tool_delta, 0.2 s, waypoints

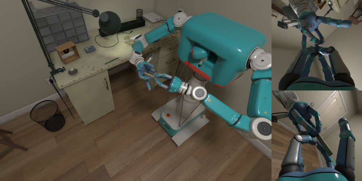R 82 539 532, 37 -9 -92, -93 -4 -37, 5, tips 0 -10 112, 75 0 122, 0 9 112, -81 0 120. L 109 526 520, -91 -7 41, -9 100 -2, 4, tips 0 8 122, 5 0 122, 0 -9 123, -5 0 123. Camera 1540, 0 77 64, 100 -1 0

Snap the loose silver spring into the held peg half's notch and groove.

R499499502483501498495t500506495i500500500m500492495r497500497 L500500500500500500496t501474479i471503475m502534469r532503471
